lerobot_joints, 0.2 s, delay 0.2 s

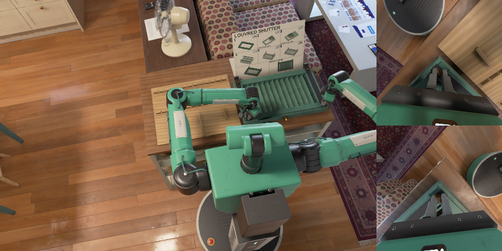R joints 39 89 -50 106 -92 79 140, 450 -557 66, 0 4 -100, -83 55 2, 13. L joints 88 1 -99 97 -93 81 -140, 453 -131 67, 0 0 -100, 83 55 0, 13. Torso joints 609. Base. Camera -295 193 1504, 47 1 -88, -16 -98 -10
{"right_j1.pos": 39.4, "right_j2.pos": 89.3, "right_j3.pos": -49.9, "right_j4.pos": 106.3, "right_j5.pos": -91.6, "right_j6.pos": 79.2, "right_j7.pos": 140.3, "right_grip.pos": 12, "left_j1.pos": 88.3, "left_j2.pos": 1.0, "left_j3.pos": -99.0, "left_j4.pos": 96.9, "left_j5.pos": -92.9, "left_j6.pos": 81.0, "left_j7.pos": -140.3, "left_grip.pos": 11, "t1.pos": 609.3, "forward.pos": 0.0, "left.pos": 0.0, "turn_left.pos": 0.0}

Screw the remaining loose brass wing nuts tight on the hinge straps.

{"right_j1.pos": 38.9, "right_j2.pos": 89.2, "right_j3.pos": -49.5, "right_j4.pos": 106.4, "right_j5.pos": -92.0, "right_j6.pos": 79.2, "right_j7.pos": 165.4, "right_grip.pos": 0, "left_j1.pos": 88.7, "left_j2.pos": 1.1, "left_j3.pos": -99.3, "left_j4.pos": 97.0, "left_j5.pos": -93.0, "left_j6.pos": 80.5, "left_j7.pos": -165.1, "left_grip.pos": 0, "t1.pos": 609.4, "forward.pos": 0.1, "left.pos": -0.1, "turn_left.pos": 0.0}
